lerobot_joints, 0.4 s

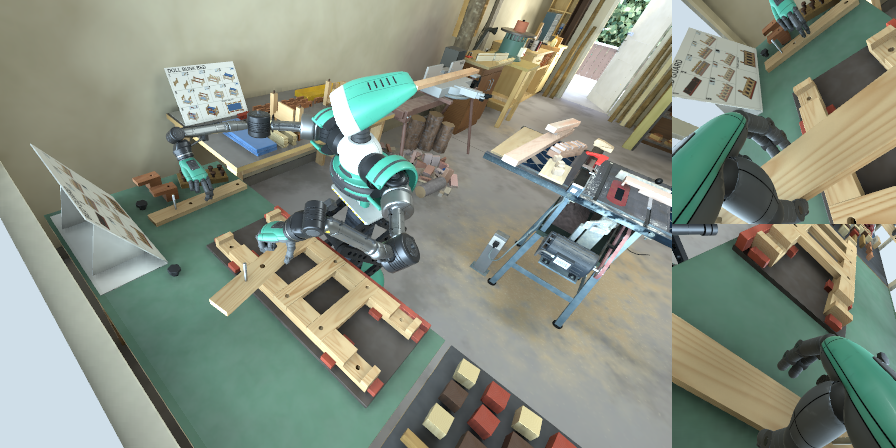R joints 100 32 -83 44 121 -95 -94, 621 -224 48, 0 0 -100, -30 95 0, 67, tips 15 6 124, 24 88 126, 6 88 126, -10 40 66, -21 39 60. L joints 85 58 -38 83 100 -96 -40, 555 308 199, 2 0 -100, -42 91 -1, 51, tips 15 -13 124, 24 -79 125, 6 -79 125, -10 -43 56, -22 -42 51. Torso joints 161. Base. Camera 830 851 849, -49 -58 -65, -84 52 16
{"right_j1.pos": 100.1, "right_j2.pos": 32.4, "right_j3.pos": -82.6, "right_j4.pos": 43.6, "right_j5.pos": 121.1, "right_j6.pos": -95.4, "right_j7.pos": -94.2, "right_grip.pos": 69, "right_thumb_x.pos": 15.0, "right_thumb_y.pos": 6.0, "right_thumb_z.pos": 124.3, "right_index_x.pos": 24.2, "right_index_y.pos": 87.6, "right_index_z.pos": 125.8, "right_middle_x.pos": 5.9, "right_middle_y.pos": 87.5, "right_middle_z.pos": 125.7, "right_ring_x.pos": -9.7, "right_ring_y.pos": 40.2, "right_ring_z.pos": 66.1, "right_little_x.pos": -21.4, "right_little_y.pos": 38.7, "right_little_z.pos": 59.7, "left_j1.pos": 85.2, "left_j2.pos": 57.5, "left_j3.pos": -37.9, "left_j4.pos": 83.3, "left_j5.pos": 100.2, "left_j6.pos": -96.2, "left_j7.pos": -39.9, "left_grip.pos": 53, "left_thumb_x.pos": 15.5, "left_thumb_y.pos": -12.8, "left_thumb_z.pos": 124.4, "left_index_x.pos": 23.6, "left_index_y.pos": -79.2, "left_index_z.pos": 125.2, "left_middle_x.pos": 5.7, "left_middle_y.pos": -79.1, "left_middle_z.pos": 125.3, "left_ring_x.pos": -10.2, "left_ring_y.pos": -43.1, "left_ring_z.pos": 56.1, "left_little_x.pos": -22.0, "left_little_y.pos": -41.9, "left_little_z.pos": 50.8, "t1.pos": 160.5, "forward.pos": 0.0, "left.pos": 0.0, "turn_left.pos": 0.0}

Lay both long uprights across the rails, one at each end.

{"right_j1.pos": 97.2, "right_j2.pos": 32.2, "right_j3.pos": -82.2, "right_j4.pos": 43.5, "right_j5.pos": 120.1, "right_j6.pos": -93.3, "right_j7.pos": -95.8, "right_grip.pos": 52, "right_thumb_x.pos": 15.0, "right_thumb_y.pos": 16.1, "right_thumb_z.pos": 124.3, "right_index_x.pos": 24.2, "right_index_y.pos": 79.0, "right_index_z.pos": 125.8, "right_middle_x.pos": 5.9, "right_middle_y.pos": 77.8, "right_middle_z.pos": 125.7, "right_ring_x.pos": -9.8, "right_ring_y.pos": 40.2, "right_ring_z.pos": 66.2, "right_little_x.pos": -21.2, "right_little_y.pos": 38.6, "right_little_z.pos": 59.7, "left_j1.pos": 85.2, "left_j2.pos": 57.5, "left_j3.pos": -37.8, "left_j4.pos": 83.4, "left_j5.pos": 100.2, "left_j6.pos": -96.3, "left_j7.pos": -39.9, "left_grip.pos": 38, "left_thumb_x.pos": 16.6, "left_thumb_y.pos": -39.8, "left_thumb_z.pos": 119.4, "left_index_x.pos": 22.7, "left_index_y.pos": -67.2, "left_index_z.pos": 123.4, "left_middle_x.pos": 6.1, "left_middle_y.pos": -66.3, "left_middle_z.pos": 121.5, "left_ring_x.pos": -10.4, "left_ring_y.pos": -43.0, "left_ring_z.pos": 56.0, "left_little_x.pos": -21.4, "left_little_y.pos": -41.4, "left_little_z.pos": 51.0, "t1.pos": 160.6, "forward.pos": 0.0, "left.pos": 0.1, "turn_left.pos": 0.0}
